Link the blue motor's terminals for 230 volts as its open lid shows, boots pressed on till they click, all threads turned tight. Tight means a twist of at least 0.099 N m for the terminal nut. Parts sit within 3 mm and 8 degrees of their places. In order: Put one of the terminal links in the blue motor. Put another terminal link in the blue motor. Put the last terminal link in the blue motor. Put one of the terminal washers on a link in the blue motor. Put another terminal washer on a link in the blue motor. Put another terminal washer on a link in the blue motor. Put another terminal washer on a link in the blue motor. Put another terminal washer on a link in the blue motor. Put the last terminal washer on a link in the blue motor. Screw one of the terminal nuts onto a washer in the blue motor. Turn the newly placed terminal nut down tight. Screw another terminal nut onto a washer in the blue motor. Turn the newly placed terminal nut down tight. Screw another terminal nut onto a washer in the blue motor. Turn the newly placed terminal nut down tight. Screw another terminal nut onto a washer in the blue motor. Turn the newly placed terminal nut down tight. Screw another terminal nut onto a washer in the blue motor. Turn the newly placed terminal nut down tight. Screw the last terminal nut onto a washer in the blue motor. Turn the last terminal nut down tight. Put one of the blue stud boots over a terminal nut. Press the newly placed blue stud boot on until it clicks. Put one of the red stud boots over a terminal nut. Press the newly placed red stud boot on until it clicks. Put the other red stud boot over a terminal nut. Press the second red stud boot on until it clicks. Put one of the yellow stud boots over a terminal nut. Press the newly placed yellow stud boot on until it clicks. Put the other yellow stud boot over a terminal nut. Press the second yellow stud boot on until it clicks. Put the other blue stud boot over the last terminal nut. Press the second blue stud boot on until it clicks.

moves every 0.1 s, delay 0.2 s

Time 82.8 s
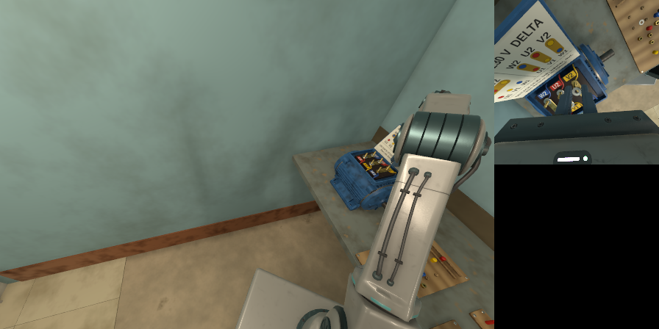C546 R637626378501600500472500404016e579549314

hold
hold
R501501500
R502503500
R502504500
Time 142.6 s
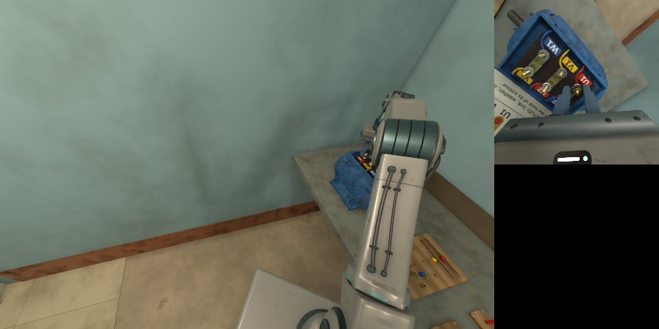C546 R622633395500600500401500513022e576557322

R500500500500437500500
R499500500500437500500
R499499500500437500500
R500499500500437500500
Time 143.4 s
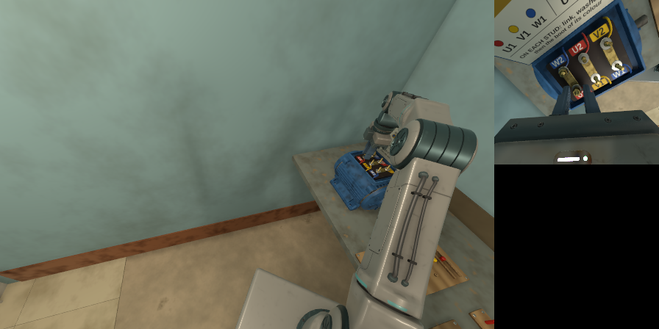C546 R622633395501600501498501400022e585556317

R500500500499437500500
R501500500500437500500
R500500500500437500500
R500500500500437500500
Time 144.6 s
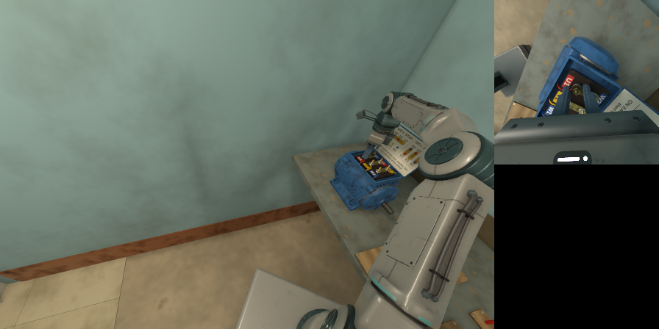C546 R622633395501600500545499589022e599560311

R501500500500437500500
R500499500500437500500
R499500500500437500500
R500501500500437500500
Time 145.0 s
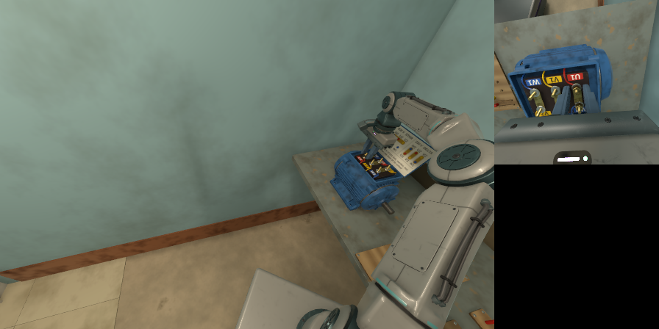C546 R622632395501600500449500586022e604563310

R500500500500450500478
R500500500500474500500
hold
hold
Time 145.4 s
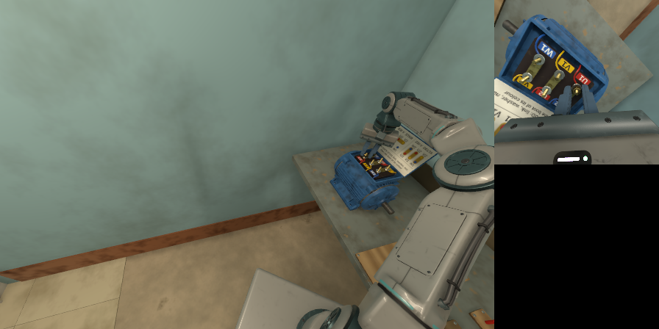C546 R622633395501600500411500545013e606565309

R500500499500513500500
R500500499500537500500e497497501
R500500499500556500500
R500500499500563500500
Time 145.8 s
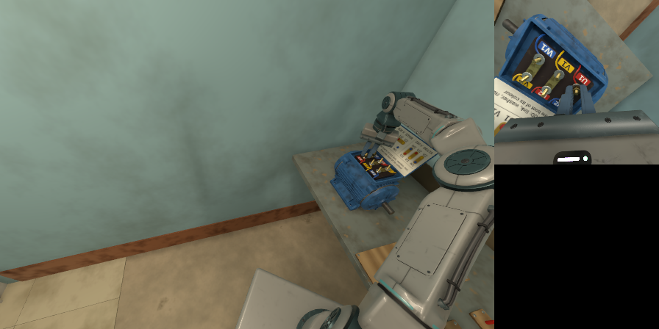C546 R622633395501600500423500564013e606564309

R500500500500564500500
R500500500500564500500
R500500500500563500500
R500500500500563500500
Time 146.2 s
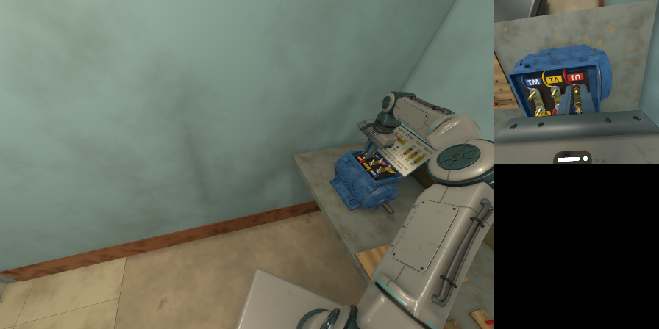C546 R622633395501600501501499600012e601561310

R500500500500563500500e491495504
R500500500500564500500
R500501500500564500500
R500501500500563500500
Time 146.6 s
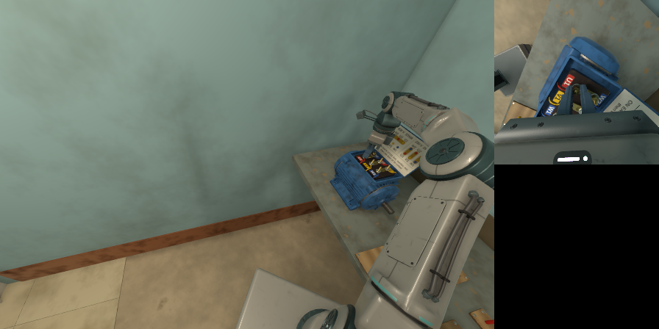C546 R622633395501600500579499561012e597559312

R501501501500563500500
R501501501500563500500
R501501501500563500500
R501501501500563500500
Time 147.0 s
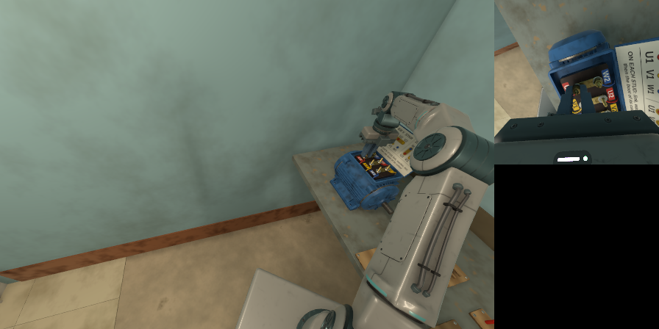C546 R622633395500600500597500477012e592557314

R501501500500564500500e491498504
R501501500500564499500
R502501500500563499500
R502501500500563499500
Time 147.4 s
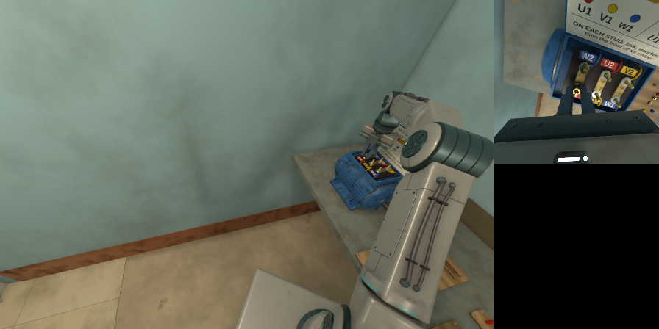C546 R622633395500600500542500409012e588556316

R502501500500563500500
R502501500500563500500
R502501500500563499500
R502501499500564499500
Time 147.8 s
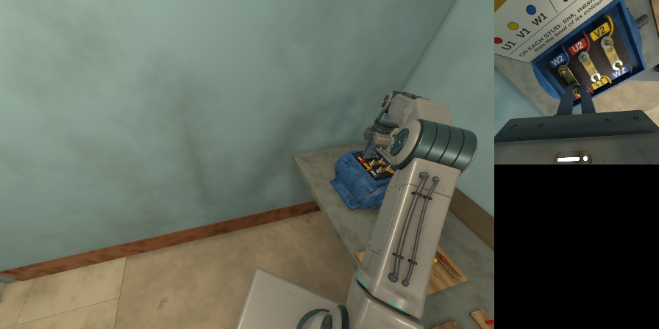C546 R622633395500600500456500410012e583556319

R502501499500564499500e491500505
R502501499500563499500
R502501499500563500500
R501501499500563500500
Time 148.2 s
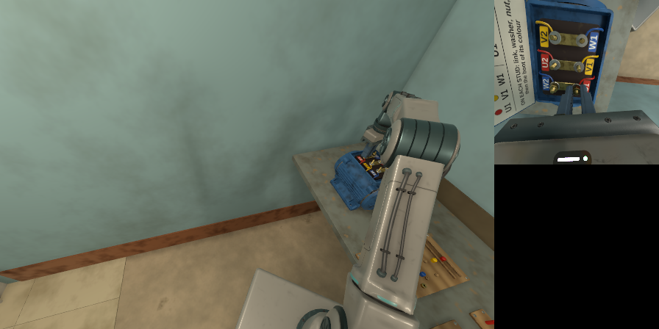C546 R622633395500600501402500479012e579556321

R501501499499550500500
R501501499499526499500
hold
hold
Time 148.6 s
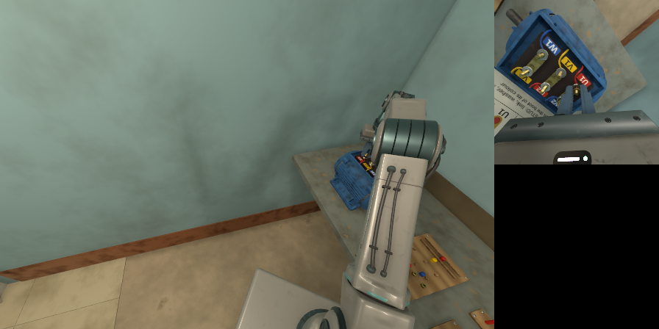C546 R622633395500600500410500544012e575557323

R501501499500500500500
hold
hold
R501501499500500500510
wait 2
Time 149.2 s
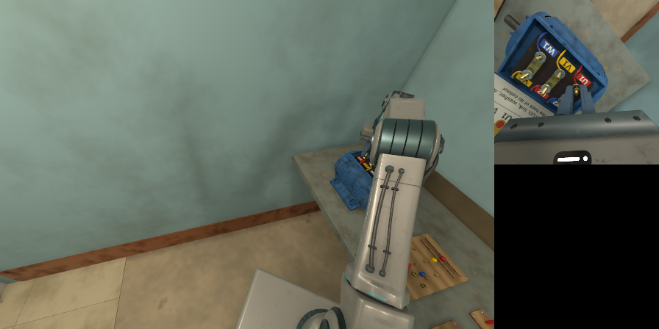C546 R622633395501600501411500545017e575557323

hold
R500500500500486500500
R500500500500462500500
R500500500500444500500
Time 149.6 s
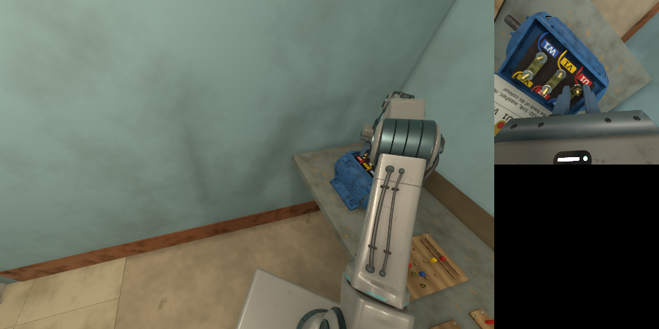C546 R622633395501600501410500544022e575557323

R500500500499438500500
R500500500499437500500
R500500500500436500500
R500500499500436500500
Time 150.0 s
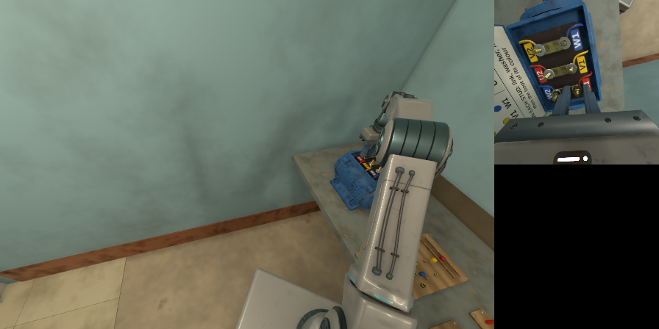C546 R622633395501600500409501459022e579556321

R500499499500437500500
R500499501500437501500e515501493
R500499500500437501500
R500500500500437500500
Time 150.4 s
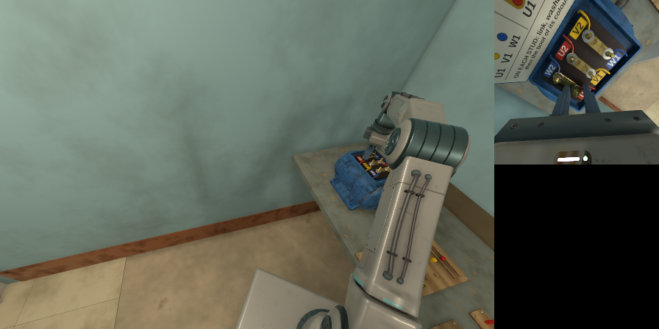C546 R622633395501600500465501406022e584556318

R499500500500437500500
R500500500500437500500
R501500500500437500500
R500500500500437500500
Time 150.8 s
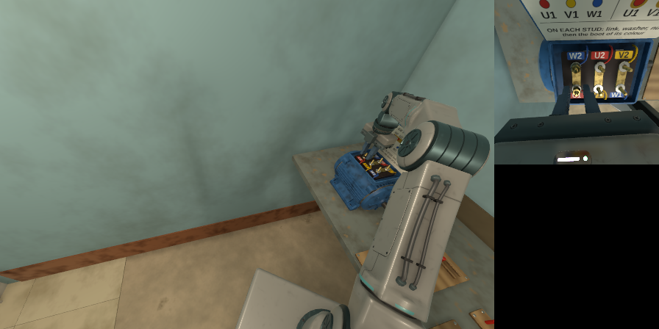C546 R622633395501600501551500414022e589556315

R499500500499437500500
R500500500499437500500
R500500500500437500500e514505494
R500500500500436500500
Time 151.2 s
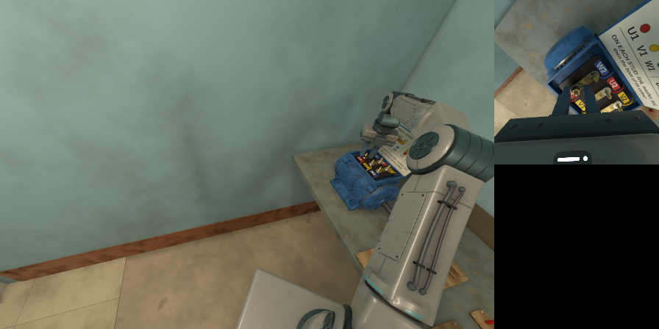C546 R622633395501600500599499486022e593558314

R500500499500436500500
R500500500500437500500
R500500500500437500500
R500500500500437500500
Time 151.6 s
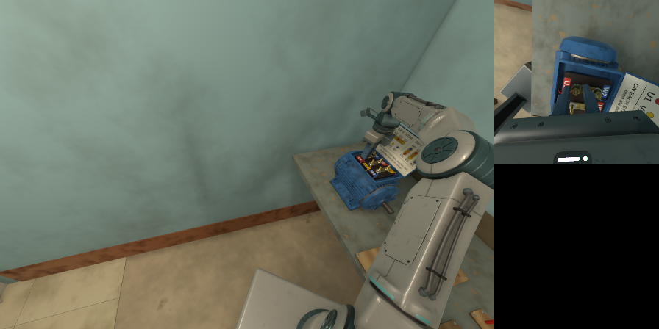C546 R622633395501600500572500569022e598560312

R500500500500437500500
R500500500500437500500
R500500500500437500500e513509495
R500500500500437500500
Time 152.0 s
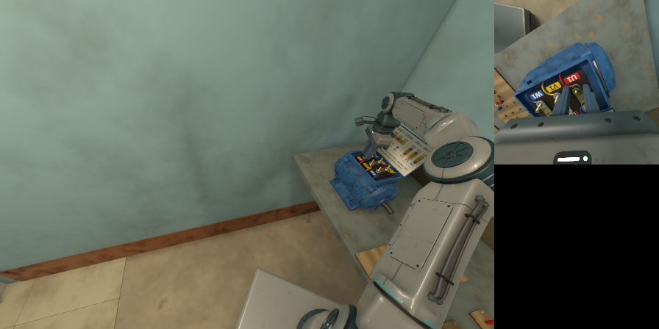C546 R622633395501600500491500600022e602562310

R500500500500437500500
R500500500500450500478
R500500500500474500500
R500500500500492500500
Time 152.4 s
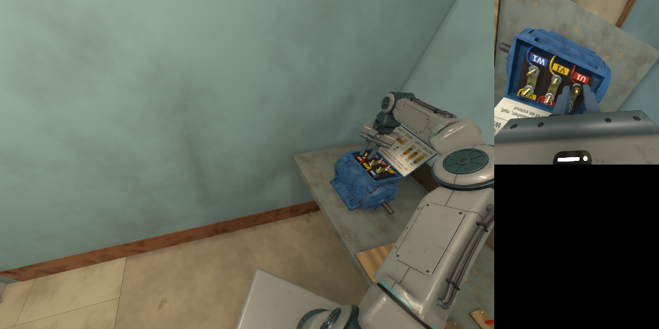C546 R622633395501600500417501556022e607565309

hold
R500500500500514500500
R500500500500538500500
R500500500500556500500
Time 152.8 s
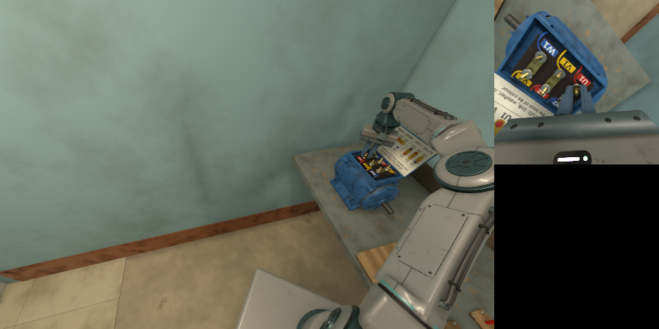C546 R622633395501600500414501550012e606565309

R500500500500562500500
R500500500500563500500
R500500500500563500500e492494502
R500500500500563500500
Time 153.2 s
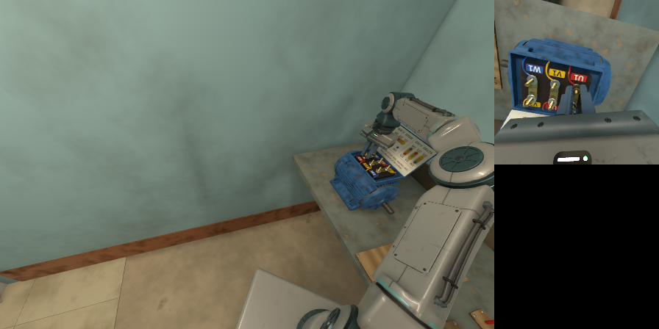C546 R622633395501600500468500595012e602562310

R500500500500563500500
R500500500500564500500
R500500500500564500500
R501500500500563500500
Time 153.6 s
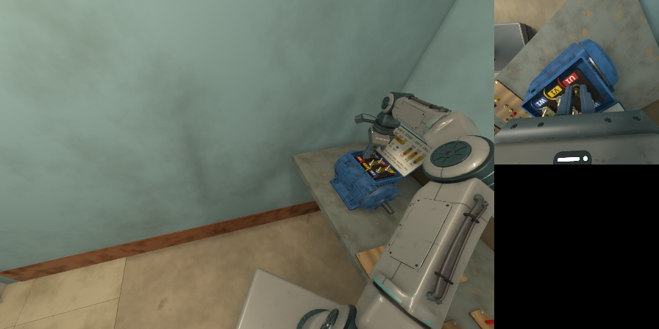C546 R622633395500600500554499584012e599560311

R501500500500563500500
R501500500500563500500
R501500500500563500500e490497505
R501501501500563500500
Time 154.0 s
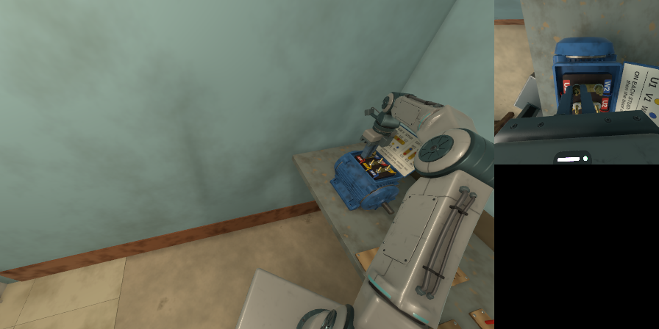C546 R622633395500600501600500510012e594557313

R501501501500563500500
R501501500500564500500
R501501500500564500500
R501501500499563500500
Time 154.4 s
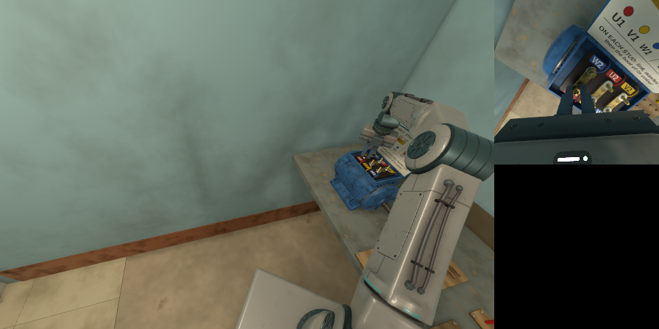C546 R622633395500600501570500429012e589556315

R502501500499563500500e491501506
R502501500500563499500
R502501500500563499500
R502501500500563499500
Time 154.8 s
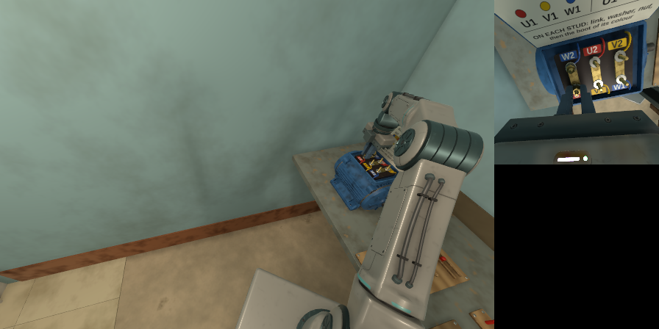C546 R622633395500600500488500401012e585556318

R502501499500564500500
R502501499500564500500
R502501499500563499500
R501501499499563499500
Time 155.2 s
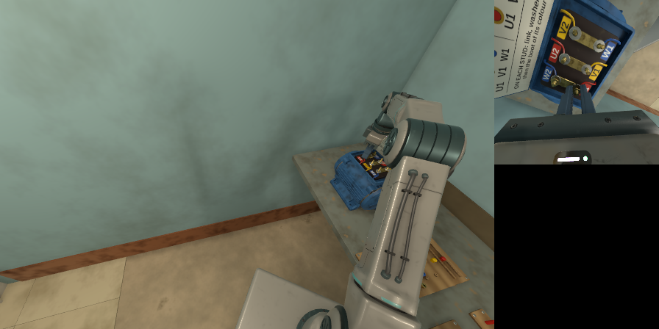C546 R622633395500600501415500448012e580556320

R501501499499563500500e491503505
R501501499500550500500
R501501499500526499500
hold
